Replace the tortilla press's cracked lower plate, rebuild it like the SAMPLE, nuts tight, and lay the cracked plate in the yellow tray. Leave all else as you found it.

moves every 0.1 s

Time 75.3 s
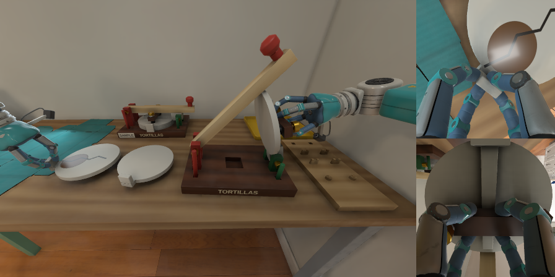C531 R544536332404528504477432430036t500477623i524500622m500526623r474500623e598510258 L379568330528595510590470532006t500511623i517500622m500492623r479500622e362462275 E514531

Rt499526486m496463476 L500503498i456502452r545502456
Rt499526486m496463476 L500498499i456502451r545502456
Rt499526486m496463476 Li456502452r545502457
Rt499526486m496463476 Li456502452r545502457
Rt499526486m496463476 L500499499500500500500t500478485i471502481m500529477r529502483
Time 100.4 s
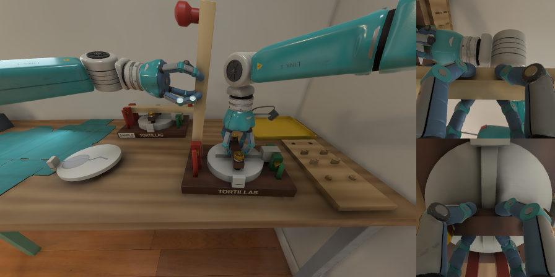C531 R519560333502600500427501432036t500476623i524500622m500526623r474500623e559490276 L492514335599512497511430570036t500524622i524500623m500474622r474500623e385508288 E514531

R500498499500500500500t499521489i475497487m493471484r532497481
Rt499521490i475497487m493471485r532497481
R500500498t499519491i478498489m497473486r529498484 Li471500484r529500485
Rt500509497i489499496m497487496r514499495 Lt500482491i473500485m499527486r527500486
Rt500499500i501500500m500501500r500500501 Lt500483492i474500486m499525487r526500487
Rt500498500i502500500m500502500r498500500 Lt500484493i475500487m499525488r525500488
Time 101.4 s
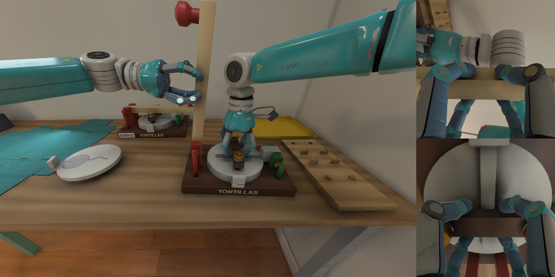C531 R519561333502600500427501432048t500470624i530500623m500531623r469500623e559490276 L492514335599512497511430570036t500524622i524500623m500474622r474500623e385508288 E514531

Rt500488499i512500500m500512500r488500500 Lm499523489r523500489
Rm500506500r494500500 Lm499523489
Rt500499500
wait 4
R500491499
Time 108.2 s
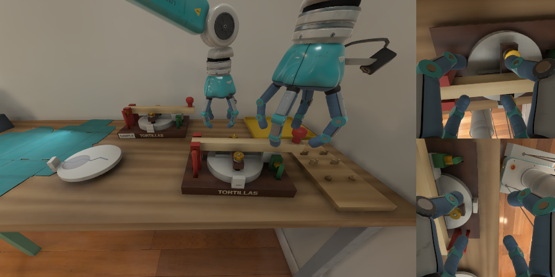C531 R533528302500600500427500432071t500458623i541500623m500542623r458500623e598474270 L504540345508599507577490563063t500538623i538500623m500462623r462500623e438462312 E514531

L447499502502504497500
L448499498502504496500
L448500496502504496500
L447501494502504497500
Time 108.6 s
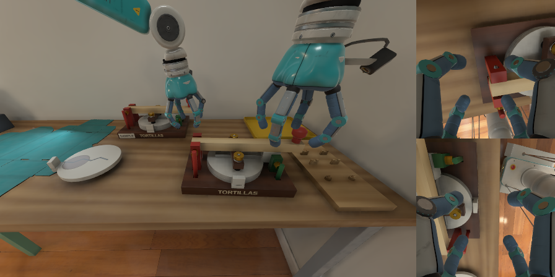C531 R533528302500600500427500432071t500458623i541500623m500542623r458500623e598474270 L481540346514599510580483558063t500538623i538500623m500462623r462500623e414459311 E514531

L447502493502504497500e451494485
L448503492502504497500e454495482
L449504492502504497500e455498479
L448505492502504497500e458500477
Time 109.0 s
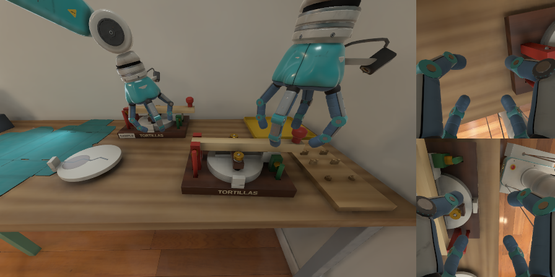C531 R533528302500600500427500432071t500458623i541500623m500542623r458500623e598474270 L458542343519597512582477552063t500538623i538500623m500462623r462500623e392457303 E514531

L448504492502504497500
L449505491501504497500
L449506491501504497500
L449506491502504497500
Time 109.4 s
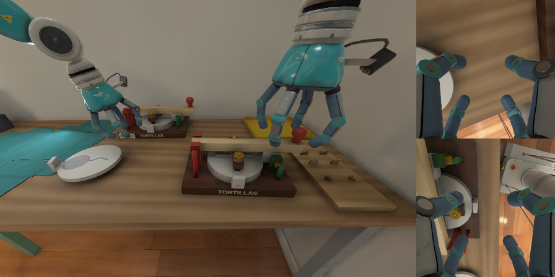C531 R533528302500600500426500432071t500458623i541500623m500542623r458500623e598474270 L435545339524596513584472546063t500538623i538500623m500462623r462500623e375457291 E514531

L449506491502504498500
L449507491501504499500
L449508492500504499500
L449509492500504499500
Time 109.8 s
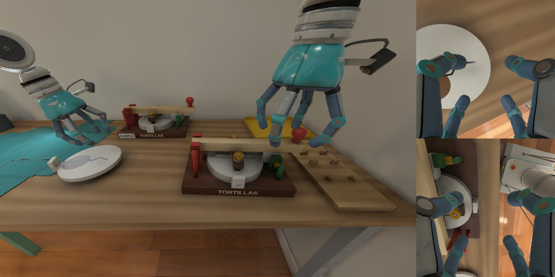C531 R533528302500600500426500432071t500458623i541500623m500542623r458500623e598474270 L412549336528595513586469541063t500538623i538500623m500462623r462500623e365458278 E514531

L449510491501504499500
L449510491501504499500
L449510491501504500500
L451509491500504500500
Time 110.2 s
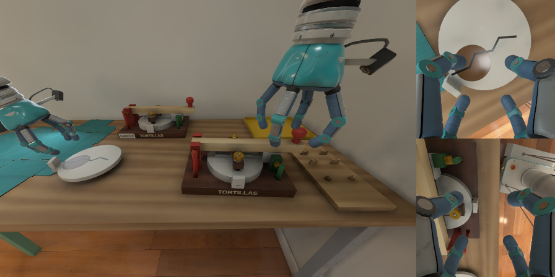C531 R533528302500600500427500432071t500458623i541500623m500542623r458500623e598474270 L390554332530595512588468535063t500538623i538500623m500462623r462500623e360458270 E514531

L458508493500503500500
L468506494500503500500
L481503496
L492501498
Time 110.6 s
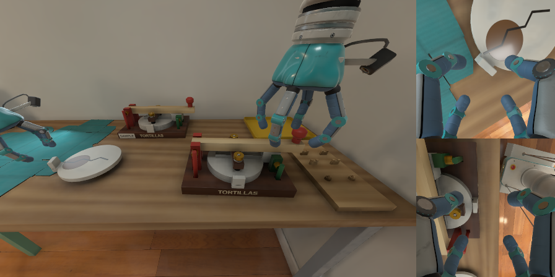C531 R533528302500600500426500432071t500458623i541500623m500542623r458500623e598474270 L375557330531595511589467532063t500538623i538500623m500462623r462500623e358460268 E514531

hold
hold
hold
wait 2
L501499500
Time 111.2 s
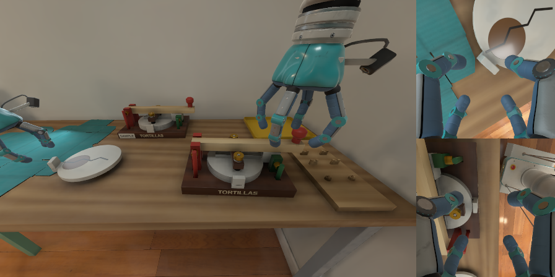C531 R533528302500600500426500432071t500458623i541500623m500542623r458500623e598474270 L375557329531595511589468532063t500538623i538500623m500462623r462500623e358460268 E514531

hold
hold
hold
L503506500t500496500i495500500m500505500r505500500e503501506
L506514500
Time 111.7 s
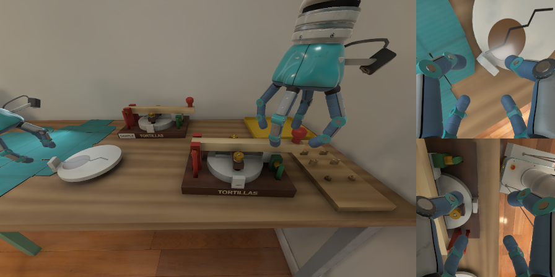C531 R533528302500600500427500432071t500458623i541500623m500542623r458500623e598474271 L376558330531595511589467532061t500537623i537500623m500463623r463500623e359460269 E514531

L506517501t500495500i495500500r505500500
L505517501t500495500i495500500m500505500r505500500
L505515501t500495500i495500500m500505500r505500500
L504511500t500496500i495500500r505500500
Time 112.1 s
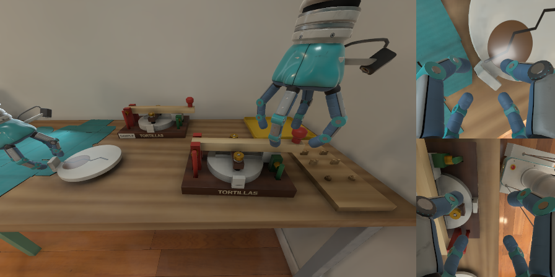C531 R533528302500600500427500432071t500458623i541500623m500542623r458500623e598474270 L378566330531595511589467532049t500531623i531500623m500469623r469500623e360465273 E514531

L503506500t500496500i495500500m500504500r505500500
L501501500t500496500i495500500m500504500r505500500
Lt500496500i495500500m500504500r505500500
Lt500496500i494500500m500504500r505500500
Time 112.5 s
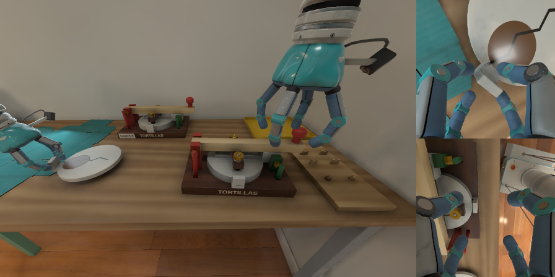C531 R533528302500600500427500432071t500458623i541500623m500542623r458500623e598474270 L379568331531595511589468532041t500527623i526500623m500473623r474500623e361466274 E514531

Lt500496500i494500500m500504500r505500500
Lt500496500i494500500m500504500r505500500
Lt500496500i494500500m500504500r506500500
Lt500496500i499500499m500504500r501500499
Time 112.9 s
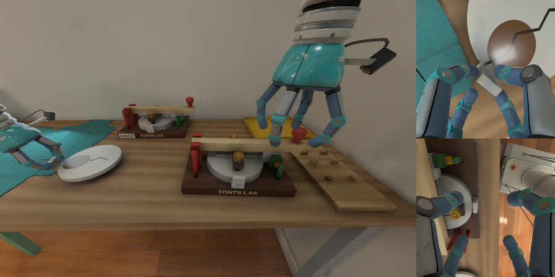C531 R533528302500600500426500432071t500458623i541500623m500542623r458500623e598474270 L379568331531595511589468532030t500521623i521500624m500477623r478500624e361466274 E514531

Lt500496500m500505500r500500499
Lt500496500m500505500
Lt500496500m500505500
Lt500496500m500505500
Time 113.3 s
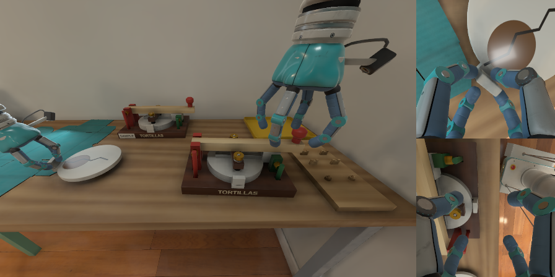C531 R533528302500600500426500432071t500458623i541500623m500542623r458500623e598474270 L379568331531595511589468532020t500516623i521500623m500483623r477500623e361466274 E514531

Lt500496500m500505500
Lm500505500
Lt500501500m500505500
Lm500505500
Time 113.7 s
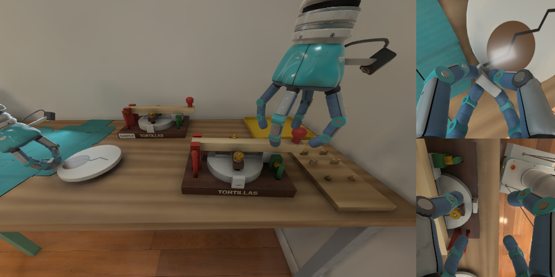C531 R533528302500600500427500432071t500458623i541500623m500542623r458500623e598474270 L379568331531595511589467532013t500514623i521500623m500487623r477500623e361466274 E514531

Lm500505500
L500497499m500506500
L500491499t500491496i489500495m500512493r512500495
L500483500t500476485i468500479m500531473r533500479
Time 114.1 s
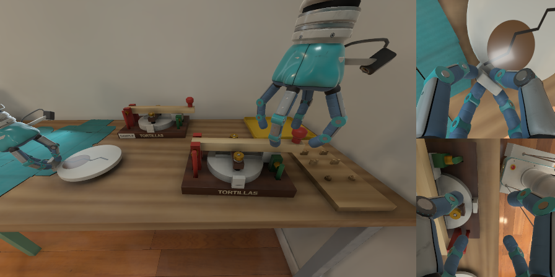C531 R533528302500600500427500432071t500458623i541500623m500542623r458500623e598474270 L379567330531595511589468532010t500516623i520500623m500492624r478500623e361465273 E514531

L500479500t500465471i456500459m500540450r545500459
L500479499t500464466i455500453m500541445r546500453
L500486499
Li456500454
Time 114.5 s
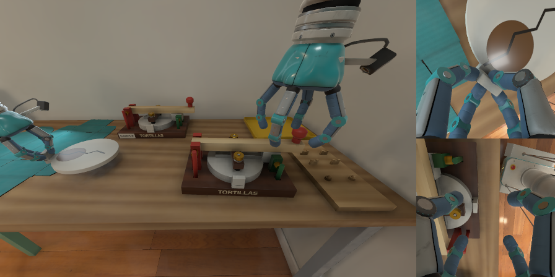C531 R533528302500600500426500432071t500458623i541500623m500542623r458500623e598474270 L379560331530595511589468532007t500513622i518500621m500493622r480500622e360461271 E514531

hold
hold
L496489497501496499500
L491479495501491499500
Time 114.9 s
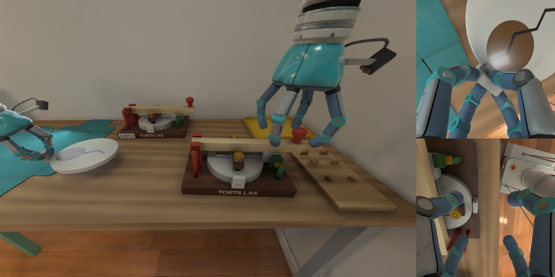C531 R533528302500600500427500432071t500458623i541500623m500542623r458500623e598474270 L379560330530595511589468533007t500513622i518500621m500493622r480500622e359460269 E514531

L487471493501487499500
L485467491500485498500
L484464491501484498500
L485464491501483498500
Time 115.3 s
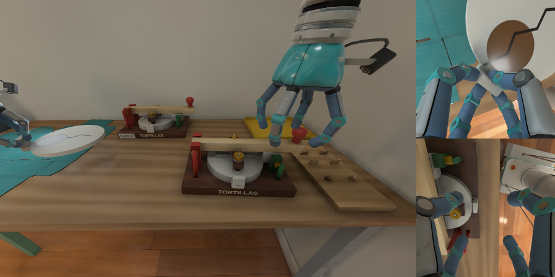C531 R533528302500600500426500432071t500458623i541500623m500542623r458500623e598474270 L372545327527594518579467552007t500513622i518500621m500493622r480500622e356452259 E514531

L486465491501483498500
L487465493501483499500
L487465494501483499500
L488466494502484498500
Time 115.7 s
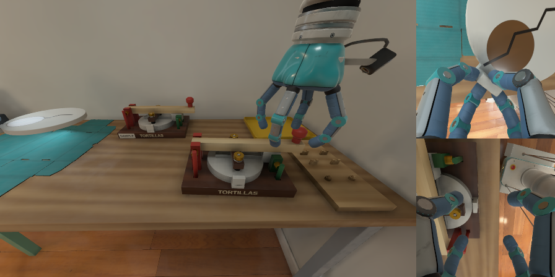C531 R533528302500600500426500432071t500458623i541500623m500542623r458500623e598474270 L365531324522594526562466571007t500513622i518500621m500493622r480500622e355446247 E514531

L490471495502487498500
L493477496501490499500e500496485
L496486498501494499500e499500491
Lm500541447
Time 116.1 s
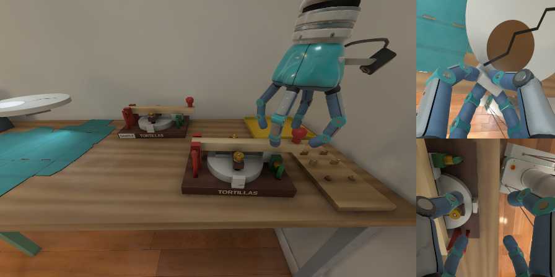C531 R533528302500600500427500432071t500458623i541500623m500542623r458500623e598474270 L362521323519594530549465579007t500513622i518500621m500493622r480500622e355443240 E514531

hold
hold
B500500499
B498500492
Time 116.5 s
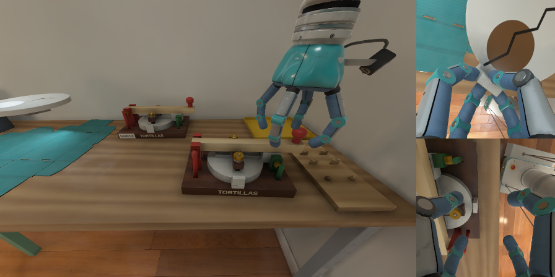C531 R533528302500600500427500432071t500458623i541500623m500542623r458500623e598474270 L362522323519593530549465579007t500513622i518500621m500493622r480500622e355443240 E514531

B494500478
R501498498 B490500461
L501497498 B486499449
B483498439
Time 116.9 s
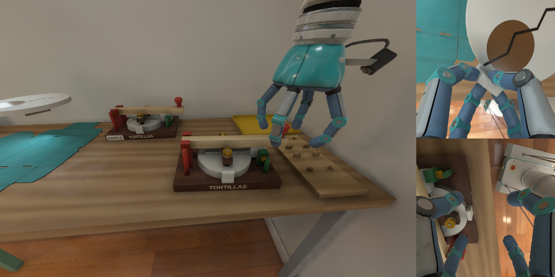C531 R533528302500600500426500432071t500458623i541500623m500542623r458500623e598474271 L362522323519593530549464579007t500513622i518500621m500493622r480500622e355444241 E514531

L501498501 B482497428
R501499500 B482496420
B482495418
L500498500 B482493419
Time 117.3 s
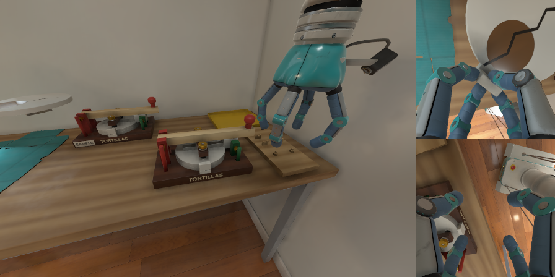C531 R534528302500600500426500432071t500458623i541500623m500542623r458500623e599474267 L362522323519593530549464579007t500513622i518500621m500493622r480500622e355444243 E514531

B484492422
R500499499 B489490430
B494489443
L502498501501500500500 B497488465
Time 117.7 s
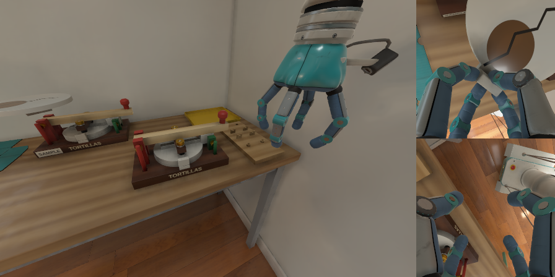C531 R534528302500600500426500432071t500458623i541500623m500542623r458500623e599474270 L362522324519593530549464579007t500513622i518500621m500493622r480500622e355444241 E514531

R499499500 L499498499t500465466m500541448 B500488480
R497498498 L496498496 B501487482
B501486478
B501485469
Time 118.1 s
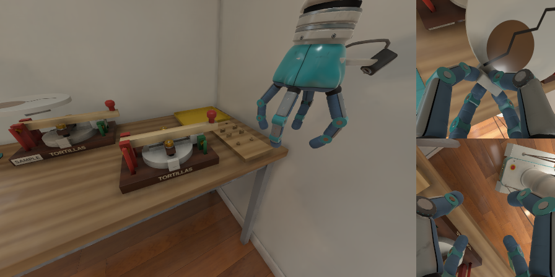C531 R533528301500600500427500432071t500458623i541500623m500542623r458500623e599474270 L362522323519593530549464579007t500513622i518500621m500493622r480500622e355443240 E514531

B501484461
L501498501 B501484453
L501498501 B501483445
R501499500 B501481439
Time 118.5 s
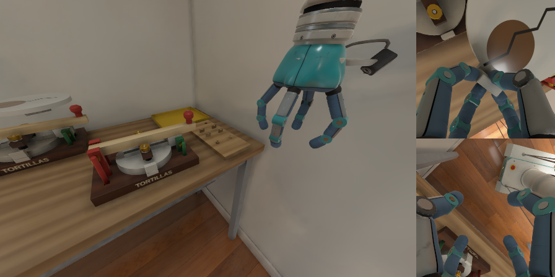C531 R533528301501600500426500432071t500458623i541500623m500542623r458500623e600474268 L362522323519593530549464579007t500513622i518500621m500493622r480500622e356443244 E514531

L501498500 B500480435
L501498500 B500478432
R500498499 B501476428
B501473428
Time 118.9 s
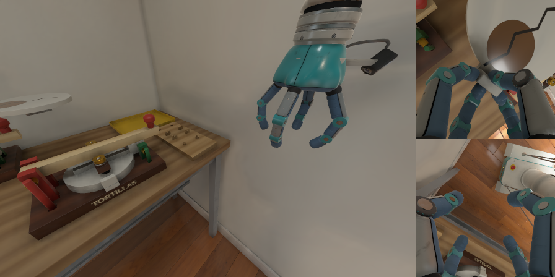C531 R534528302501600500427500432071t500458623i541500623m500542623r458500623e599474271 L362522323519593530549464579007t500513622i518500621m500493622r480500622e356444241 E514531

R502500500500500501500 Li456499454m500541449r545499453 B500472431
R500499499 B499469433
B499466435
B499464438
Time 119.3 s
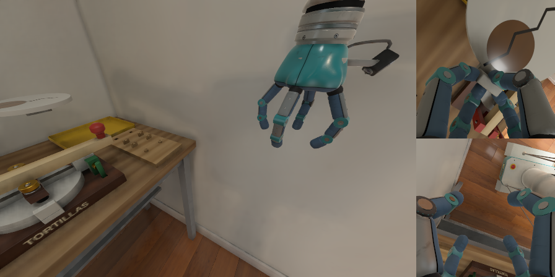C531 R534528301500600500427500432071t500458623i541500623m500542623r458500623e601474268 L362522323519593530549464579007t500513622i518500621m500493622r480500622e356443245 E514531

B499462443
B499460451
L500498499 B498458463
B497456475
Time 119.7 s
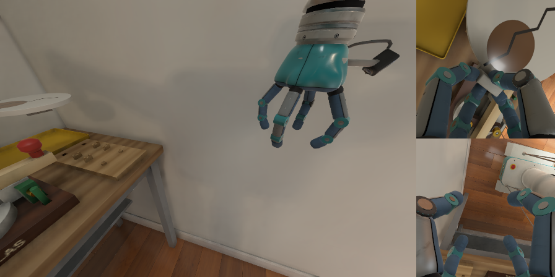C531 R534529301500600500426500432071t500458623i541500623m500542623r458500623e599474270 L363522323519594530550465579007t500513622i518500621m500493622r480500622e355443240 E514531

R498498498 L498497496 B497454476
B496453475
B497452485
B497452486
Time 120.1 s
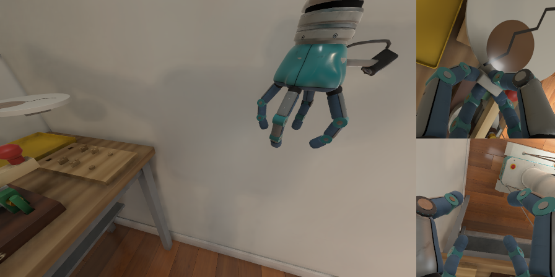C531 R533528301500600500427500432071t500458623i541500623m500542623r458500623e599474270 L362522323519594530549465580007t500513622i518500621m500493622r480500622e355443240 E514531

hold
Li456499454m500541451r545499453
hold
L500498499
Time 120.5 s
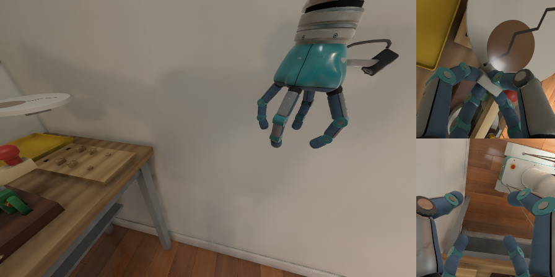C531 R533528301500600500427500432071t500458623i541500623m500542623r458500623e599474270 L362522323519593530549464579007t500513622i518500621m500493622r480500622e355443240 E514531

hold
hold
hold
hold
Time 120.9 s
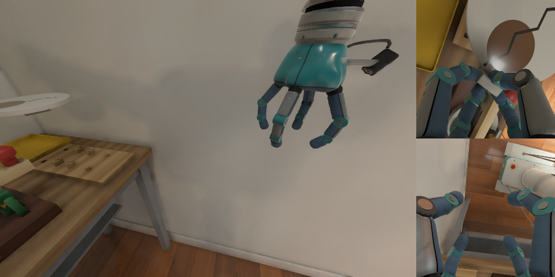C531 R533528301500600500427500432071t500458623i541500623m500542623r458500623e599474270 L362522323519593530549464579007t500513622i518500621m500493622r480500622e355443240 E514531

hold
B500500500 E501500
E515498
E543492
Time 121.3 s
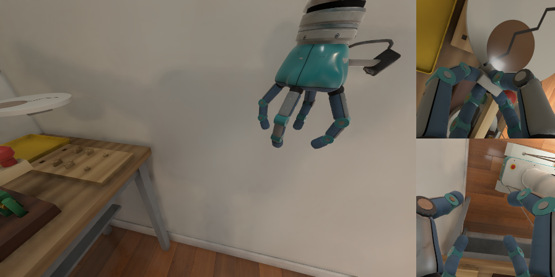C531 R534528301500600500426500433071t500458623i541500623m500542623r458500623e599474269 L363522324519593530550464579007t500513622i518500621m500493622r480500622e355443241 E515531

R498498499 L497497496 E577486
R498499501500499500500 L497498496501499499500 E606480
E621477
L499497498 E620477
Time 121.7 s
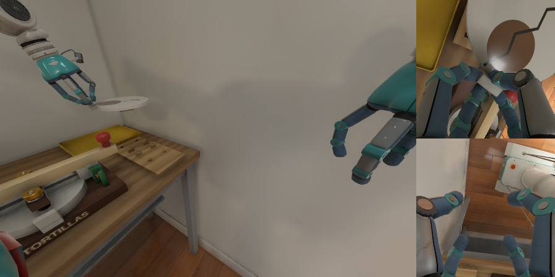C527 R560530281500600500406500466071t500458623i541500623m500542623r458500623e608476226 L411524368529593520577464554007t500513622i518500621m500493622r480500622e372445294 E538527

R500498498 L501497500i456499454r545499453 E602480
R501499499500501500500 L502498501i456499454r545499453 E570487
L502498500i456499454m500541452r545499453
Li456499454r545499453
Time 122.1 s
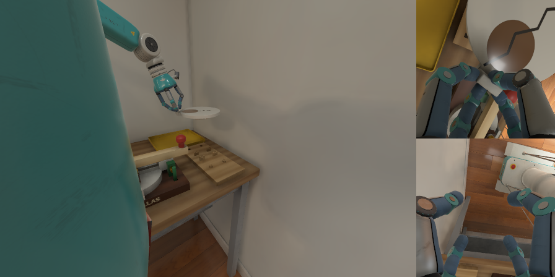C523 R576532256500600500400500501071t500458623i541500623m500542623r458500623e601478188 L466525389535593509590464524007t500513622i518500621m500493622r480500622e404447334 E558523

R499498498 L500497499501501499500t500465465i456499454r545499452
R499498498 Li456499454r545499452
Li456499454r545499452
Li456499454r545499452
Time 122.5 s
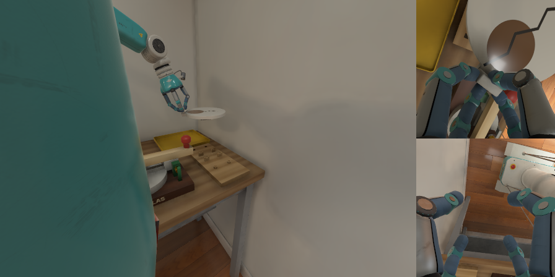C523 R577532253500600500400500505071t500458623i541500623m500542623r458500623e600478185 L471525390535593508591464520006t500513622i518500621m500493622r480500622e408447337 E560523

L499498499500500499500i456499454r545499452
L495503503500497499500i456499454r545499452
L489510509500493500500i456499453r545499452
L483519516500489500500i456499453r545499452
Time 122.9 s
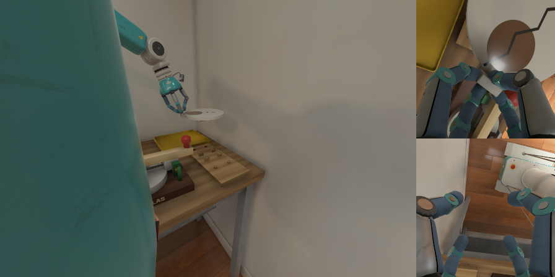C523 R577532253500600500400500505071t500458623i541500623m500542623r458500623e600478185 L470527392534593509590464524006t500513622i518500621m500493622r480500622e408447338 E560523

L478527522500485500500i456499453r545499452
L475531526500482500500i456499453r545499452
L475532527500482500500i456498453r545499452
L476532527500482500500i456498453r545499452
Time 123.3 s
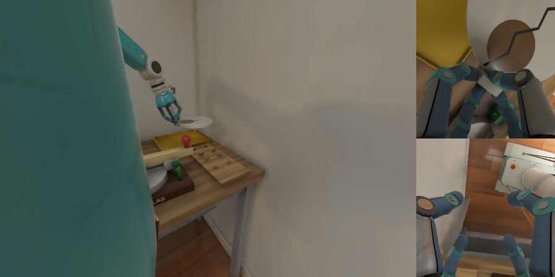C523 R577532253500600500400500505071t500458623i541500623m500542623r458500623e600478185 L460542403530594517581466547006t500513622i518500621m500493622r480500622e413451343 E560523

L477532528500482500500i456498453r545499452
L478531529501482500500i456498454m500540453r545498452
L480530528501483500500i456498454r545498452
L484524522501486500500i456498454r545498452
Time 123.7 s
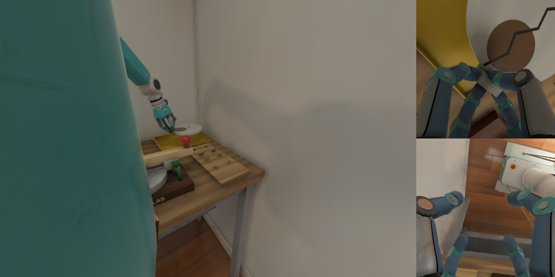C523 R577532253500600500400500505071t500458623i541500623m500542623r458500623e600478184 L450557417524594523566467568006t500513622i518500621m500493622r480500622e422460351 E560523

L488516515501490500500i456498454r545498452
L493508509501494499500i456498454r545498452
Li456498454r545498452
Li456498453r545498452
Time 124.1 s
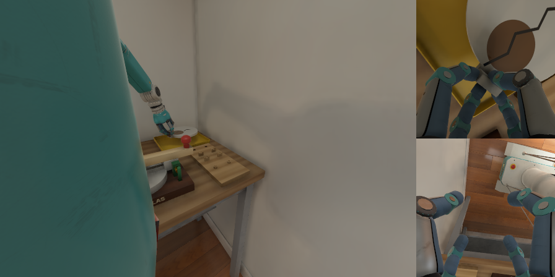C523 R577532253500600500400500505071t500458623i541500623m500542623r458500623e600478184 L447562421521594525559467574007t500513622i518500621m500493622r480500622e426465353 E560523

Li456498453r545498452
Li456498453r545498452
L499497499501500500500i456498453r545498452
L499499500i456498453r545498452
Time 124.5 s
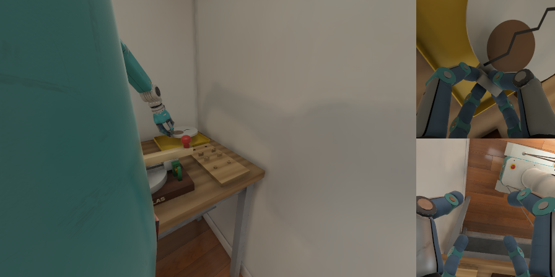C523 R577532253500600500400500505071t500458623i541500623m500542623r458500623e600478185 L447562421521594525559467574006t500513622i518500621m500493622r480500622e426465353 E560523

L496506501502500499500i456498453r545498452
L494513501i456498453r545498452
L495514501i456498453r545498452
L497512501i456498453r545498452
